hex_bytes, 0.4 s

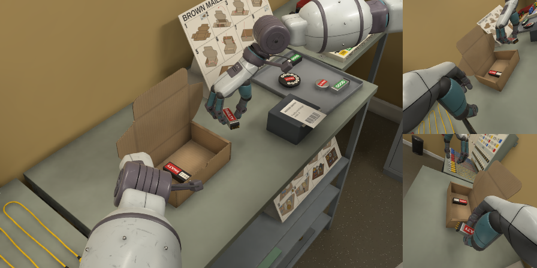R 77 837 990, 1 100 0, -94 1 -34, 23, tips 22 35 153, 29 78 154, 6 79 154. L -133 795 664, -6 98 16, 33 17 -93, 47, tips 22 -24 153, 30 -92 154, 6 -92 155. Base. Camera 952, 0 68 74, 100 0 0

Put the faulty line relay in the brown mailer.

93CCB48377F57FF341EE98008008008008008008008008008008008008008008009B9800800800800800800800800800800800800
